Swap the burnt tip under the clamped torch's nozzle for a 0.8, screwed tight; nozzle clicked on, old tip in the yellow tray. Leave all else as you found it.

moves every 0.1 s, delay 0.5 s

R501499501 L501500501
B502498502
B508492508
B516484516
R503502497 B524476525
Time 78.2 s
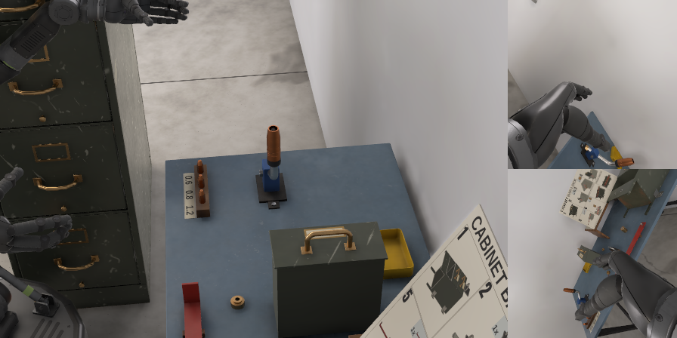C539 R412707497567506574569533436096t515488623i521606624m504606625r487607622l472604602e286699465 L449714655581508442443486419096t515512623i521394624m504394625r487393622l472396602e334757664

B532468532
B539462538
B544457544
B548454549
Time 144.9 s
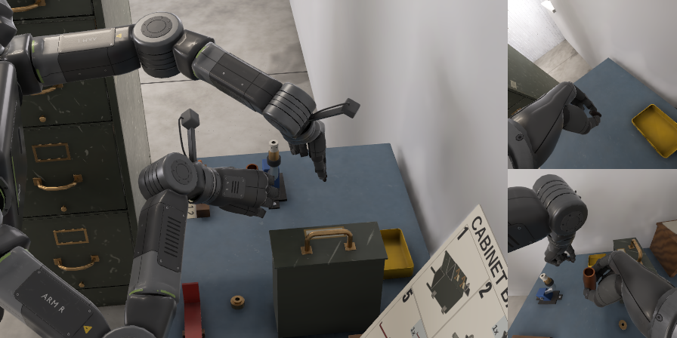C539 R494734533513570571598500482020t515529624i521564625m504564625r488559622l472561610e451727430 L528751562521597487487490401001t515464624i516442625m507455563r490458556l478458551e453697592

L523518486498520492500e499530497
L523519486498520492500
Rt503516495 L523518486498520491500
L522517486498518492500
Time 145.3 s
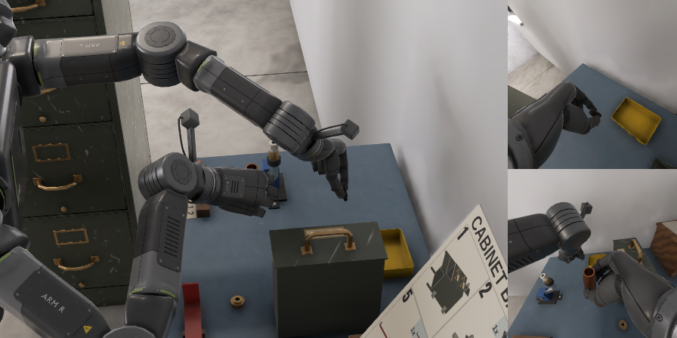C539 R494734533513570571598500482020t515529624i521564625m504564625r488559622l472561610e451727430 L538758555527594479461491409001t515464624i516442625m507455563r490458556l478458551e453702592

L520515488498516493500
L515511491499512494500
L510507495499508496500
L504502498499504497500
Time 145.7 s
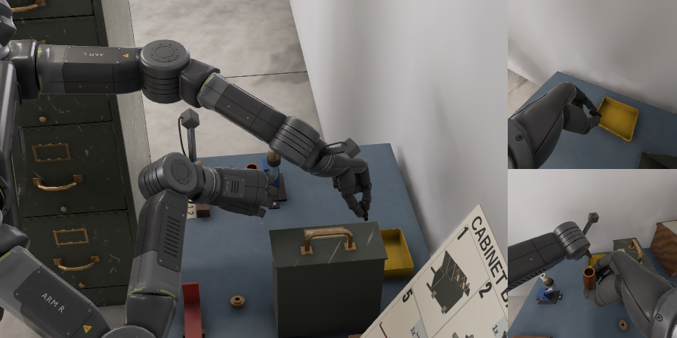C539 R494734534513570571598500482020t515529624i521564625m504564625r488559622l472561610e451727430 L547765549529591469437494422001t515464624i516442625m507455563r490458556l478458551e453711591

hold
hold
L498499501500500500500
hold
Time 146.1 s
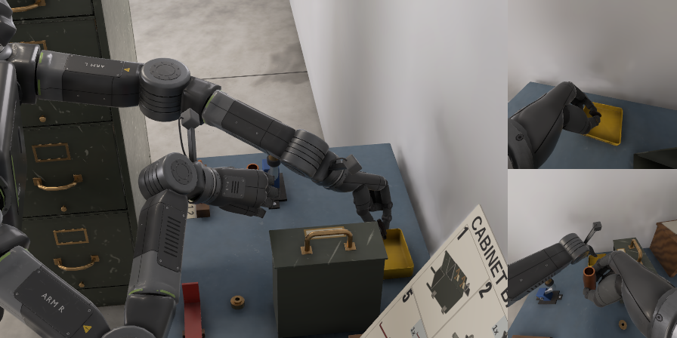C539 R494734533513570571598500482020t516529624i521564625m504564625r488559622l472561610e451727430 L555771544529587461422499438001t515464624i516442625m507455563r490458556l478458551e452718585

Rt501515496
hold
L499498501
L499500501
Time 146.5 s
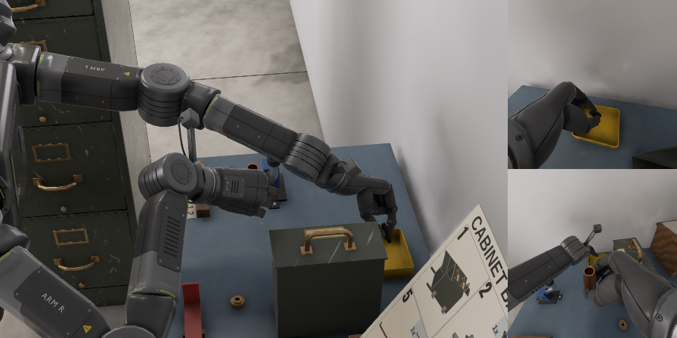C539 R494734534513570571598500482020t516529624i521564625m504564625r488559622l472561610e451727430 L556772543530586460419500441001t515464624i516442625m507455563r490458556l478458551e452719584

L498507501
L498515500
L498520501
L498521501
L498518501
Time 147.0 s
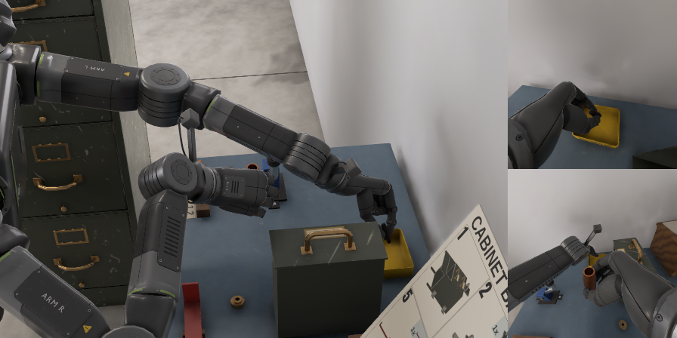C539 R494734533513570571598500482020t515529624i521564625m504564625r488559622l472561610e451727430 L556773543530587460419500441001t515464624i516442625m507455563r490458556l478458551e452719584

L498513501
L498506501
hold
hold
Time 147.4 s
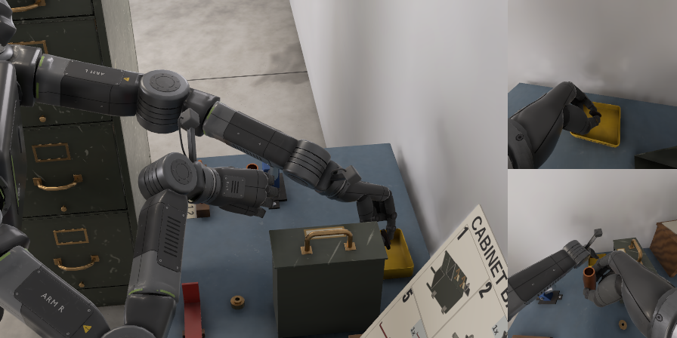C539 R494734533513570571598500482020t515529624i521564625m504564625r488559622l472561610e451727430 L556778543529587460419500441001t515464624i516442625m507455563r490458556l478458551e451722581

hold
hold
hold
L498497501
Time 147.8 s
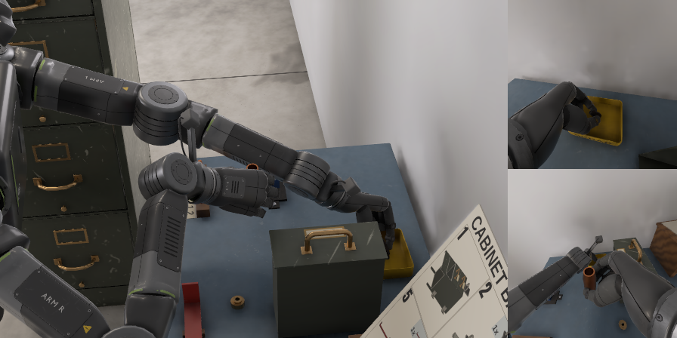C539 R494734533513570571598500482020t515529624i521564625m504564625r488559622l472561610e451727430 L556784543529587459419500441001t515464624i516442625m507455563r490458556l478458551e450725577

L498497502
L498497502
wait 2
Li502512496r500499499
L498497500t500494498i501506498
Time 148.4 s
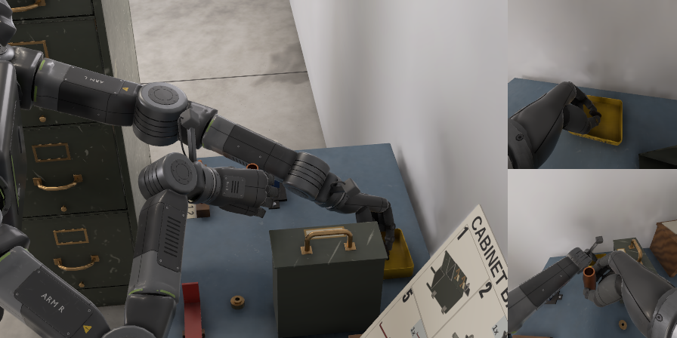C539 R494734533513570571598500482020t515529624i521564625m504564625r488559622l472561610e451727430 L556784543530587460419500441001t515464624i516442625m507455563r490458556l478458551e450725577

L498496501t500501500i500499500r500501500
L498492501r500501500
L498488502t500502500i500499500
L497478501t500502500i500498500
L496469503500501500500t500503500i499497500
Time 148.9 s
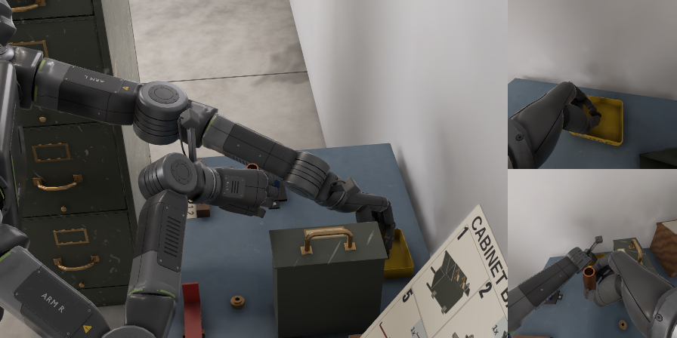C539 R494734533513570571598500482020t515529624i521564625m504564625r488559622l472561610e451727430 L556783543530587460419500441001t515464624i516442625m507455563r490458556l478458551e450725578

L488465512502505500500t500508500i499491500m500501504r500501502l500501501e504478543
L479469523504508501500t500511500i499489500r500501506l501502505e500477559
L470476535506512501500m500502505l500502504e494479570
L464481540507515501500i500495500m500500506l501502506e487483570
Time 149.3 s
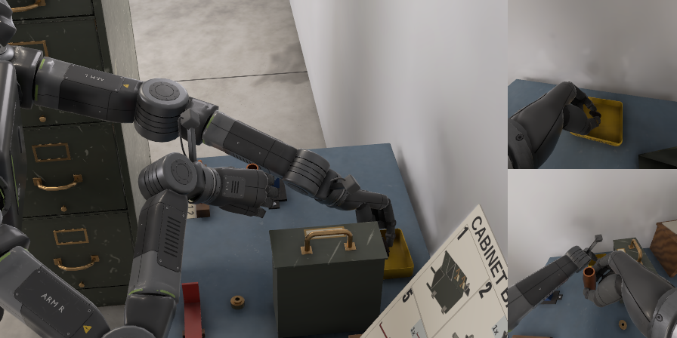C539 R494734533513570571598500482020t515529624i521564625m504564625r488559622l472561610e451727430 L556781543530587460419500441004t515467624i516441626m507455563r490458556l478458551e451723581

L461485543508516501500r500500502e481484567
L460486543508516501500m500500502r500500502l501500504e477485561
L460488543508516502500m500500502r500500502e473485556
L460487543508517502500m500500502r500500502e470485552
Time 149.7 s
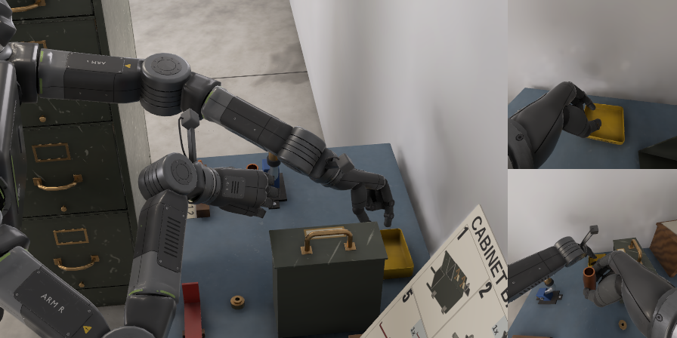C539 R494734533513570571598500482020t515529624i521564625m504564625r488559622l472561610e451727430 L553770547528588461417502445014t515473624i515433626m507456566r490459558l478459552e452717595

L460487542508517502500r500500502e468485548
L460487542508517501500m500500502e466486544
L460487543509517501500
L459487541509517501500r500500501
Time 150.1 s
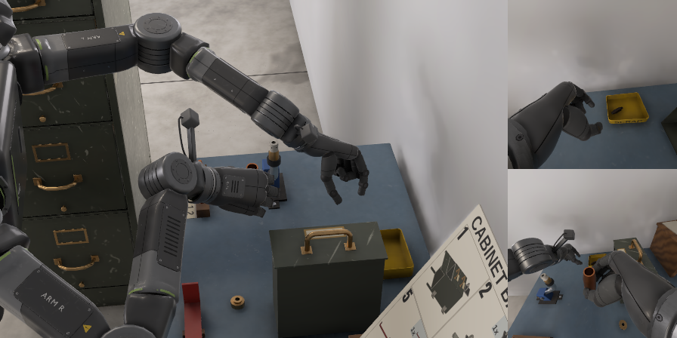C539 R494734534513570571598500482020t515529624i521564625m504564625r488559622l472561610e451727430 L539764563520592465408506462022t514479624i515428626m507457572r490459563l479461558e446710621

L455491537509517502500
L451494531508518502500
L447499522508517502500e459494527
L444504513508517501500e460495523
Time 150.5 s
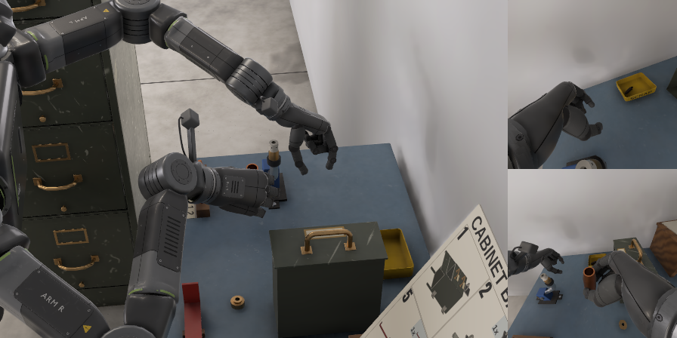C539 R494734534513570571598500482020t515529624i521564625m504564625r488559622l472561610e451727430 L524760579512595472402507484022t514479624i515428626m507457574r490459565l479461559e434704640

L442509503508516501500
L442512495508515501500
L442514491507514502500
L444515489507513502500
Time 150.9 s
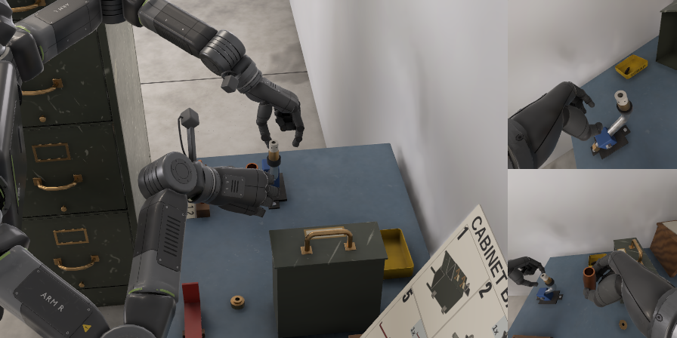C539 R494734534513570571598500482020t515529624i521564625m504564625r488559622l472561610e451727430 L507756594506598481400507507022t514479624i515428626m507457574r490459566l479461559e418701654

L453519491506511501500
L466524492504508501500
L481525496502504501500
L492523498
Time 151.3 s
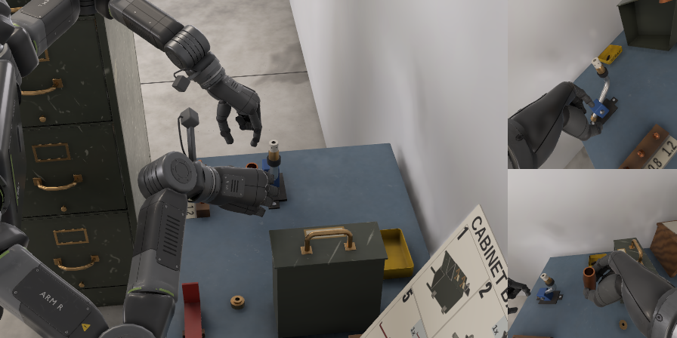C539 R494734534513570571598500482020t515529624i521564625m504564625r488559622l472561610e451727430 L485759598502600491404505528022t514479624i515428626m507457574r490459566l479461559e404700662

L498515499
hold
hold
L499499500
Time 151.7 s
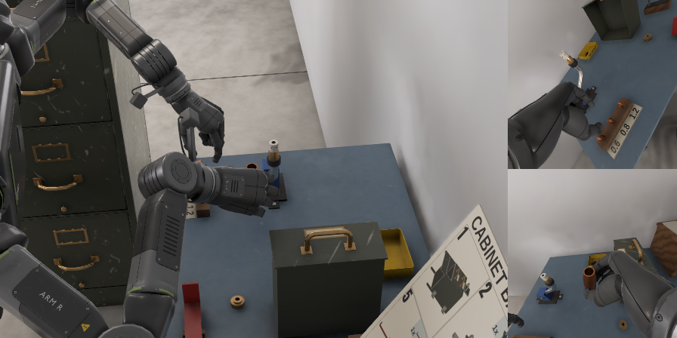C539 R494734534513570571598500482020t515529624i521564625m504564625r488559622l472561610e451727430 L467766595500600499409501542022t514479624i515428626m507457574r490459566l479461559e395703666

hold
L499501500t501496500i500505500
L500505499t501495500i500506500e503500499
L500509498500501499500i500506500e504500499
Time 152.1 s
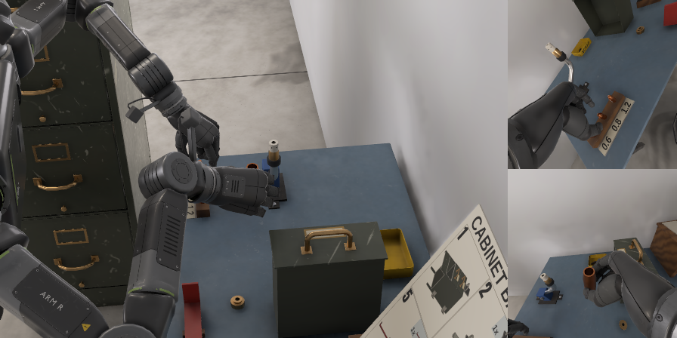C539 R494734534513570571598500482020t515529624i521564625m504564625r488559622l472561610e451727430 L465773595500600500410500543022t514479624i515428626m507457574r490459566l479461559e396706665

L500512498t500496500i500506500
L499513499t500496500i500506500
L499513500t500496500i501507500
L499510500t500496500i501507500
L500505500t500496500i501507500
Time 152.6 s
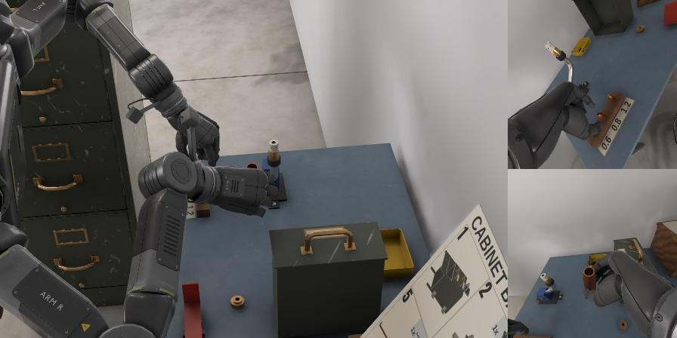C539 R494734534513570571598500482020t515529624i521564625m504564625r488559622l472561610e451727430 L465774595500600500410500543017t515476624i515431626m507457574r490459566l479461559e396706665

L499501499t500496500i501507500
Lt500496500i501507499
Lt500499500i501504499
Ri499491498 Lt500494498i501509496m500500499r500500499l500500499
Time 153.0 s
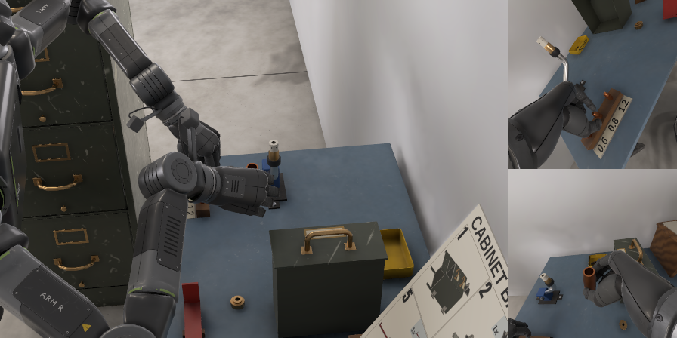C539 R494734534513570571598500482020t515529624i521564625m504564625r488559622l472561610e451727430 L465780594500600500410500544008t515471624i516439626m507457574r490459566l479461559e397708665

Lt501488496i502514495m500500497r500500497l500500497
Lt501485495i502516494
Lm500500497r500500497
Li503516494m500500497r500500497l501499498
